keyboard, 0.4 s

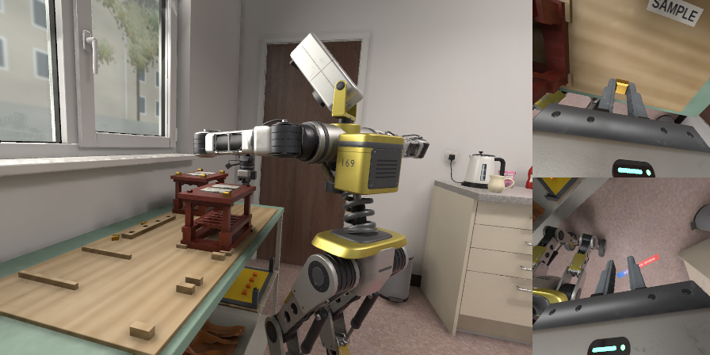R 405 116 1229, -1 100 0, 56 1 83, 22. L -82 235 1136, 0 100 1, 21 -1 98, 20. Base. Camera 357, 1 13 99, 100 -5 0

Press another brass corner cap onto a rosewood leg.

L> d34 r77 s74 e1 x20
